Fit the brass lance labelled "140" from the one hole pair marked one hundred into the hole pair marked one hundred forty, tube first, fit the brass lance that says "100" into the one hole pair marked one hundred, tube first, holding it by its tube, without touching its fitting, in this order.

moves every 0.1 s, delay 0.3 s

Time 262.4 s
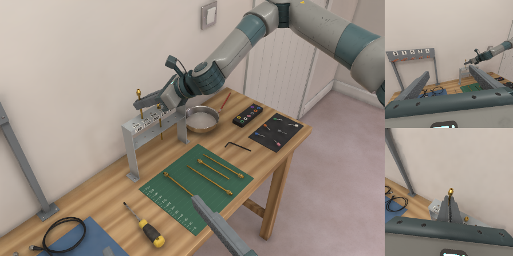C541 R455651455421554530535500594005e566589491 L484601317449512585584489553128e551668236

R501511499
R501507499
hold
hold
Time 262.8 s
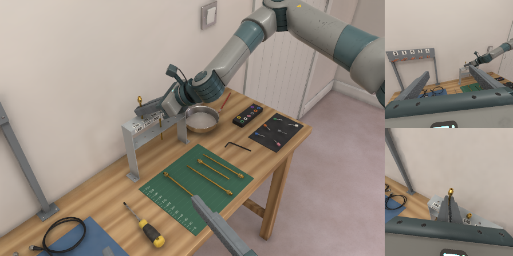C541 R455656455421553530535500594005e565591491 L484601317449512585584489553128e551668236

hold
R501499499500501500521
hold
hold
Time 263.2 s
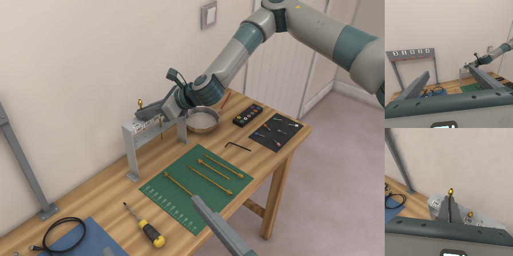C541 R455659455421553530535500594005e564591491 L484601317449512585584489553128e551668236

hold
R502498499
R505495498
R509492496
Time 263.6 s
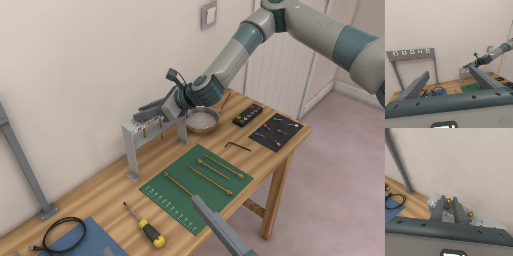C541 R455659455421554530536500593026e564591490 L484601317449512585584489553128e551668236

R515487494
R520483491
R526476490
R531469488501500501540
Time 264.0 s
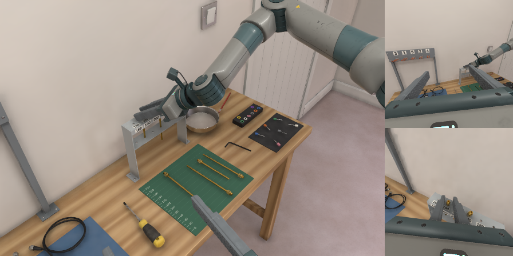C541 R456658454421554530536500593026e565591491 L484601317449512585584489552128e551668236

R536462487501500501540
R537460486500500500540e517489507
R532464487500500500540
R525472490500500500540
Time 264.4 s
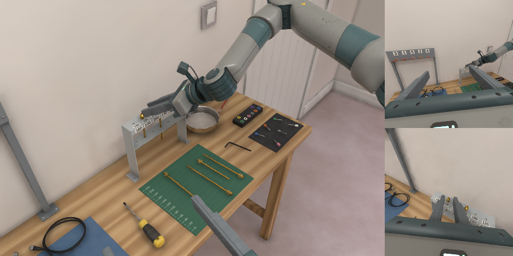C541 R463653452421553530536500593027e569590493 L484601317449512585584489552128e551668236

R515483494500500500522
hold
hold
hold
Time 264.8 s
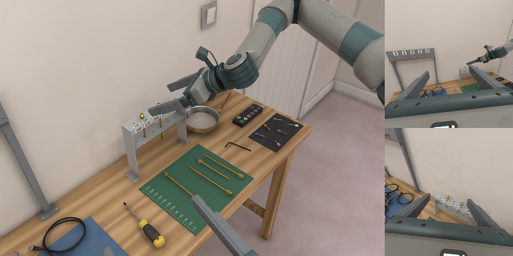C541 R474640447421553530535500593119e575587496 L484601317449512585584489552128e551668236

hold
hold
hold
hold
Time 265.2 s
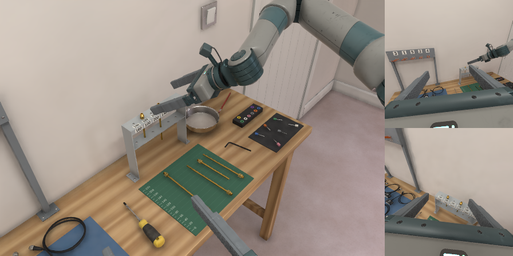C541 R477637446421553530536500593128e576586496 L484601317449512585584489552128e551668236

hold
hold
hold
hold
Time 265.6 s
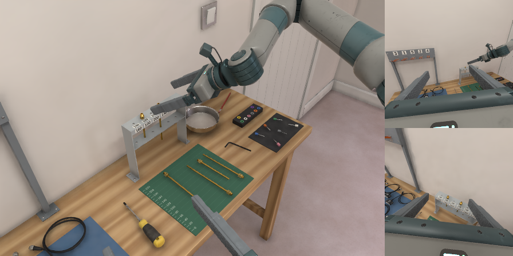C541 R477637446421553530536500593128e576586496 L484601317449512585584489552128e551668236

hold
hold
hold
hold
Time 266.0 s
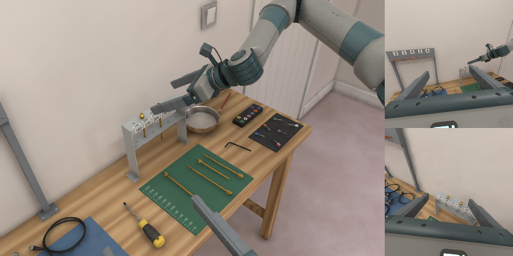C541 R477637446421553530536500593128e576586496 L484601317449512585584489552128e551668236

done
